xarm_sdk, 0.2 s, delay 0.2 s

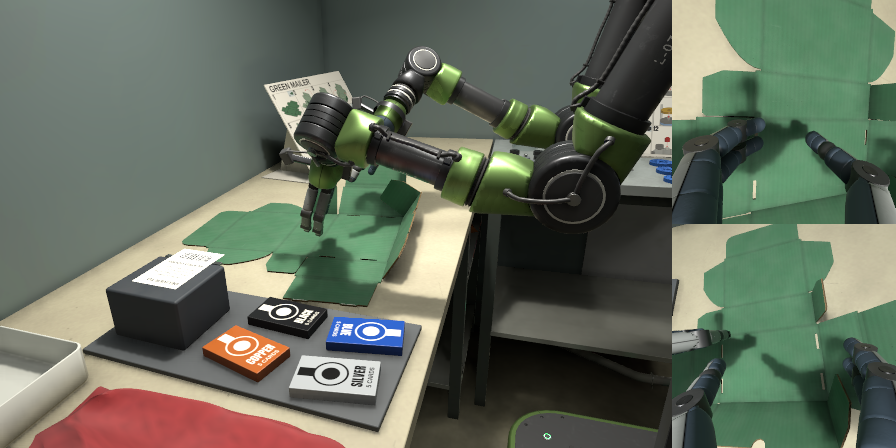R 580 -56 122, 46 16 -88, 7 -99 -15, 126, tips 0 -73 145, 12 72 147, -12 72 146. L 620 91 70, 29 -21 -93, 3 -97 23, 44, tips 0 32 146, 12 -29 147, -12 -30 147. Base. Camera 294 880 393, 32 -87 -37, -94 -33 -4
right.set_servo_cartesian([579.5, -56.0, 122.4, -170.6, -27.5, -0.1])
right.set_gripper_position(850)
right.move_thumb(0.0, -73.4, 145.2)
right.move_index(11.5, 71.8, 146.7)
right.move_middle(-11.5, 72.4, 146.3)
left.set_servo_cartesian([620.1, 91.0, 70.2, 166.3, -16.0, 5.6])
left.set_gripper_position(299)
left.move_thumb(0.0, 32.3, 145.8)
left.move_index(11.5, -28.6, 146.7)
left.move_middle(-11.5, -29.7, 146.9)
base.move(0.0, 0.0, 0.0)

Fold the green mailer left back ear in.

right.set_servo_cartesian([581.7, -29.3, 76.5, -180.0, -27.8, 4.4])
right.move_thumb(0.0, -73.3, 145.2)
right.move_index(11.5, 72.4, 146.5)
right.move_middle(-11.5, 72.3, 146.3)
left.set_servo_cartesian([643.0, 131.1, 78.8, 157.6, -13.8, 9.0])
left.set_gripper_position(63)
left.move_thumb(0.0, 8.7, 138.9)
left.move_index(11.5, -10.3, 141.6)
left.move_middle(-11.5, -11.2, 141.8)
